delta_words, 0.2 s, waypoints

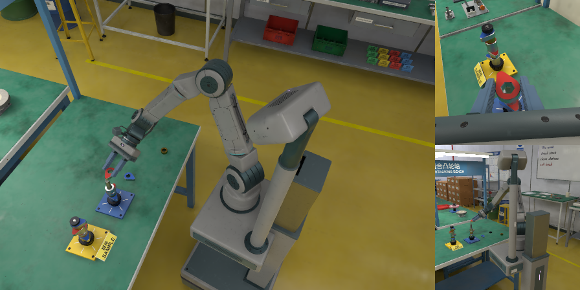R -341 1005 651, -52 53 -67, -79 1 62, 36. Base. Camera 1221, 4 79 62, 100 -6 0

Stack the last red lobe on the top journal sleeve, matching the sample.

R left 12 down 5 near 16 tipaway 0 close 10 B500500500
